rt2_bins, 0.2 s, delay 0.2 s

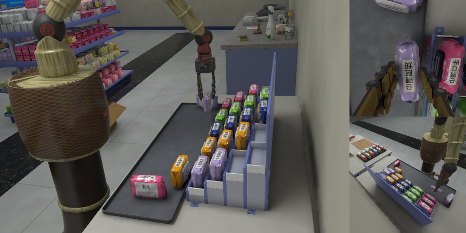R 630 263 139, 0 -1 -100, 100 -3 0, 44. Base. Camera 780 -1194 678, -20 89 -40, 98 17 -10

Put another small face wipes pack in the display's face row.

0 138 92 140 128 129 127 176 128 128 128
